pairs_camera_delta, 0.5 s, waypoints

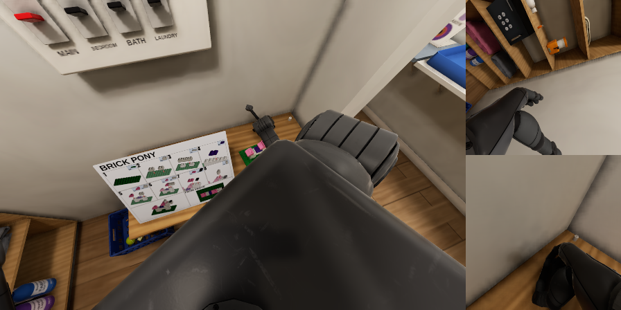R 144 -157 861, -26 18 95, 74 -59 31, 16, tips 18 24 107, 17 66 108, 7 44 63, -10 41 57, -22 41 52. L -634 75 308, -52 -81 27, 81 -57 -15, 96, tips 15 12 123, 21 -106 124, 4 -106 125, -13 -107 122, -28 -104 102. Base. Head -44 62. Camera 1437, 0 -47 -88

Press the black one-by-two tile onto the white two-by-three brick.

R: position x=+15 y=-4 z=-68 rotation rx=-4.5 ry=-8.6 rz=-15.5 grip=-14 thumb thumb_x=-1 thumb_y=+1 thumb_z=-2 index index_x=+1 index_y=-6 index_z=-2 middle middle_x=+0 middle_y=+1 middle_z=+1 ring ring_x=+0 ring_y=+3 ring_z=-1 little little_x=+0 little_y=+0 little_z=+0 | L: position x=+0 y=+0 z=+0 | base forward=+0 left=+0 turn_left=+0.0 | head pan=+0.1 tilt=-0.1
